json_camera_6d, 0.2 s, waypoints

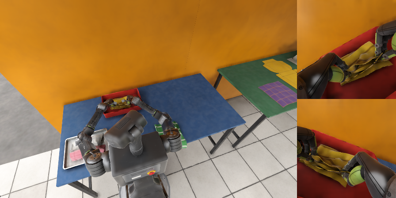R -208 41 1405, -33 56 76, -20 -83 53, 0, tips 15 35 122, 21 47 124, 3 44 123, -12 47 122, -28 88 110. L -335 66 1389, 25 47 85, 19 84 -51, 0, tips 17 -40 125, 23 -52 126, 6 -50 127, -12 -47 122, -28 -49 109. Base. Camera 1909, -2 -67 -74
{"right": {"position": [-0.208, 0.041, 1.405], "rotation": [-0.921, -0.024, -0.388, -0.200, -0.826, 0.527], "gripper": 0.000, "thumb": [0.015, 0.035, 0.122], "index": [0.021, 0.047, 0.124], "middle": [0.003, 0.044, 0.123], "ring": [-0.012, 0.047, 0.122], "little": [-0.028, 0.088, 0.110]}, "left": {"position": [-0.335, 0.066, 1.389], "rotation": [0.951, -0.287, -0.119, 0.189, 0.837, -0.514], "gripper": 0.000, "thumb": [0.017, -0.040, 0.125], "index": [0.023, -0.052, 0.126], "middle": [0.006, -0.050, 0.127], "ring": [-0.012, -0.047, 0.122], "little": [-0.028, -0.049, 0.109]}, "base": [0.000, 0.000, 0.000]}

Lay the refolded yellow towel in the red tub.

{"right": {"position": [-0.208, 0.046, 1.404], "rotation": [-0.926, -0.050, -0.375, -0.174, -0.824, 0.539], "gripper": 0.000, "thumb": [0.019, 0.062, 0.110], "index": [0.019, 0.028, 0.115], "middle": [0.005, 0.038, 0.119], "ring": [-0.013, 0.048, 0.122], "little": [-0.028, 0.087, 0.110]}, "left": {"position": [-0.335, 0.068, 1.390], "rotation": [0.954, -0.273, -0.124, 0.171, 0.834, -0.525], "gripper": 0.000, "thumb": [0.020, -0.077, 0.105], "index": [0.018, -0.030, 0.116], "middle": [0.005, -0.037, 0.120], "ring": [-0.012, -0.048, 0.122], "little": [-0.028, -0.049, 0.109]}, "base": [0.000, 0.000, 0.000]}
